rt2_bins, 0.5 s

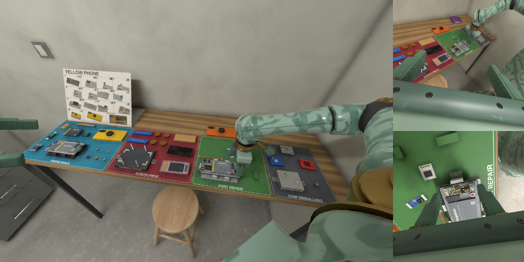R 349 -365 55, 0 0 -100, -78 63 0, 65. L 453 142 372, 1 -92 -39, -99 -5 9, 110. Base. Camera 126 -42 567, 64 -37 -67, -50 -87 0

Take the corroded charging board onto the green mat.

0 128 128 116 128 128 126 105 128 128 128 128 128 128 0 128 128 128
